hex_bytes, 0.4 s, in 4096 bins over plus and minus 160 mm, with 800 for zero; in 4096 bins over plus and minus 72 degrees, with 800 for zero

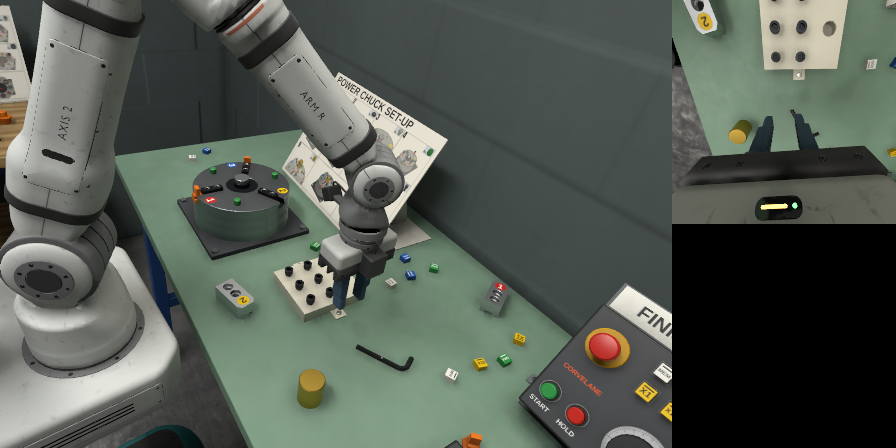R 83 501 514, 0 100 1, 80 0 60, 30. Base. Camera 1474, 7 58 81, 99 -12 0

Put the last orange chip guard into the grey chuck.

2E591B86E7FE7FEA7CB92800800800
